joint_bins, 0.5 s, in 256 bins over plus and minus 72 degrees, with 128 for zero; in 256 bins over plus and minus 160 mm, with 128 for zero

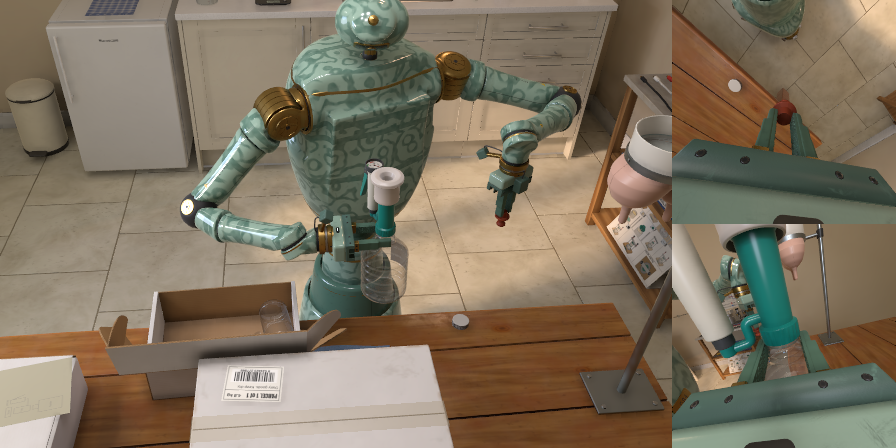R joints -5 47 -13 129 130 -39 -63, 364 -119 326, 37 93 3, 93 -37 -2, 43. L joints 73 60 -71 131 122 -119 -60, 351 240 275, 1 0 -100, -18 98 0, 19. Torso joints 389. Base. Camera 1347 -738 1285, -70 35 -63, 44 90 1

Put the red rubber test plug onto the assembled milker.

144 121 112 118 118 128 132 70 128 128 128 128 128 128 128 42 128 128 128 128
